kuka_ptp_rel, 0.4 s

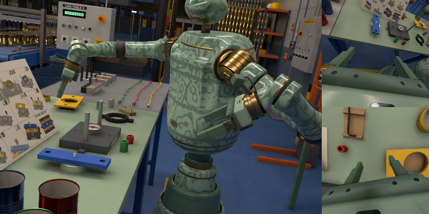R joints 83 56 -79 95 -140 93 23, 567 -337 96, 30 -5 -95, -18 -98 0, 72. L joints -39 49 73 119 -95 99 -68, 309 462 215, 59 -55 -59, -60 -79 14, 110. Torso joints 325. Base. Camera 791 1163 470, -42 -87 -25, -91 40 13

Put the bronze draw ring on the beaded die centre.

R: PTP_REL {A1 -0.55, A2 2.35, A3 1.77, A4 -13.05, A5 2.11, A6 -2.68, A7 -3.37}
